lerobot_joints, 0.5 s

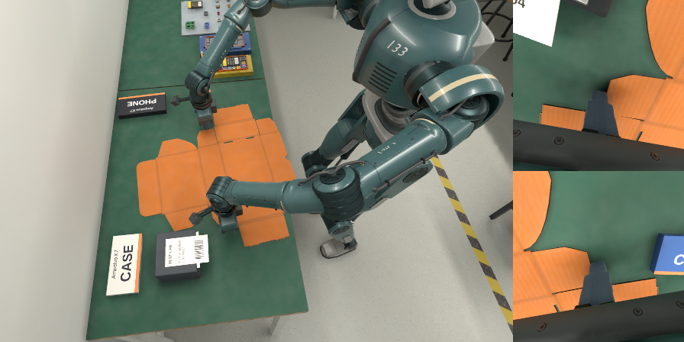R joints 85 21 -125 60 -74 57 -145, 560 -195 12, 0 -1 -100, 1 -100 1, 0. L joints 85 22 -123 61 -77 58 -142, 556 193 16, -1 1 -100, 1 -100 -1, 0. Torso joints 442. Base. Camera 566 576 952, -12 -50 -86, -97 24 0
{"right_j1.pos": 85.1, "right_j2.pos": 20.9, "right_j3.pos": -124.7, "right_j4.pos": 59.7, "right_j5.pos": -74.2, "right_j6.pos": 56.8, "right_j7.pos": -144.9, "right_grip.pos": 0, "left_j1.pos": 84.8, "left_j2.pos": 21.8, "left_j3.pos": -122.6, "left_j4.pos": 61.2, "left_j5.pos": -76.5, "left_j6.pos": 58.4, "left_j7.pos": -142.4, "left_grip.pos": 0, "t1.pos": 442.1, "forward.pos": 0.0, "left.pos": 0.0, "turn_left.pos": 0.0}

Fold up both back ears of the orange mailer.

{"right_j1.pos": 84.3, "right_j2.pos": 20.5, "right_j3.pos": -124.2, "right_j4.pos": 58.8, "right_j5.pos": -73.6, "right_j6.pos": 56.5, "right_j7.pos": -145.9, "right_grip.pos": 0, "left_j1.pos": 88.4, "left_j2.pos": 23.9, "left_j3.pos": -117.9, "left_j4.pos": 66.2, "left_j5.pos": -73.1, "left_j6.pos": 59.6, "left_j7.pos": -142.0, "left_grip.pos": 0, "t1.pos": 441.9, "forward.pos": 0.0, "left.pos": 0.1, "turn_left.pos": 0.0}
